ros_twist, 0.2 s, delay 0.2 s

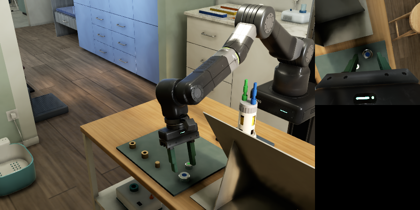R 790 129 62, 3 27 -96, 99 -14 -1, 53. Base. Camera 1340 752 680, -53 -72 -45, -80 60 -3

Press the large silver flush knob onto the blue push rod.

twist: {linear: {x: 0.000, y: 0.000, z: -0.052}, angular: {x: 0.00, y: 0.00, z: 0.00}}
gripper: {position: 0.054}
cmd_vel: {linear: {x: 0.000, y: 0.000}, angular: {z: 0.00}}
